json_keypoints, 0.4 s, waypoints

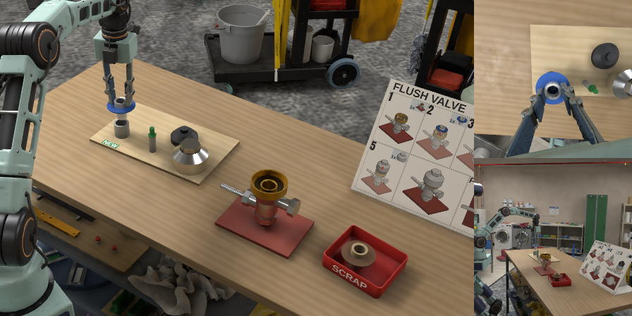R 512 375 139, 0 0 -100, 60 -80 0, 34. Base. Camera -177 -844 1038, 53 57 -62, 76 -65 5
{"arm": {"points": [512.1, 375.6, 258.7, 495.8, 396.8, 138.6, 528.4, 353.9, 138.7]}, "base": [0.0, 0.0, 0.000]}

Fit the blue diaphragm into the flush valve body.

{"arm": {"points": [535.4, 233.1, 310.5, 527.1, 253.8, 190.4, 543.8, 211.1, 190.6]}, "base": [-0.1, 0.0, 0.000]}
